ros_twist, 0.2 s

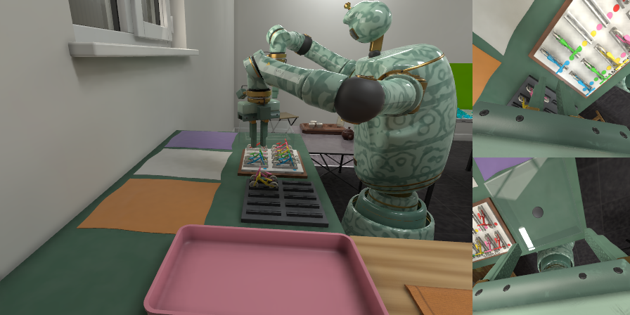R 494 -75 198, 0 0 -100, 0 -100 0, 110. L 518 317 105, -2 -2 -100, -86 -51 3, 19. Base. Camera 441 1092 346, 17 -92 -35, -98 -18 1

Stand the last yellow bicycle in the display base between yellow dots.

right_twist: {linear: {x: 0.000, y: 0.000, z: 0.000}, angular: {x: 0.00, y: 0.00, z: 0.00}}
right_gripper: {position: 0.110}
left_twist: {linear: {x: -0.019, y: 0.043, z: 0.001}, angular: {x: -0.02, y: 0.00, z: -0.73}}
left_gripper: {position: 0.019}
cmd_vel: {linear: {x: 0.000, y: 0.000}, angular: {z: 0.00}}
